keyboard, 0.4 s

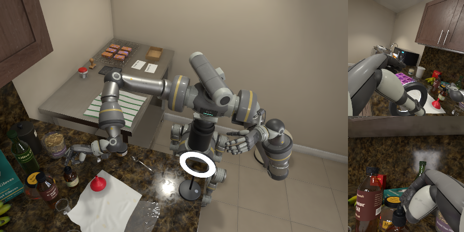R -358 817 538, -58 57 -58, -79 -58 21, 0, tips 18 37 67, 14 41 105, 5 36 63, -8 34 55, -19 32 50. L 274 636 570, -91 39 15, 29 34 89, 81, tips 13 10 103, 18 -89 104, 3 -89 105, -11 -90 102, -24 -88 86. Camera 969, 7 68 73, 100 -10 0

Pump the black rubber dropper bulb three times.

R> f11
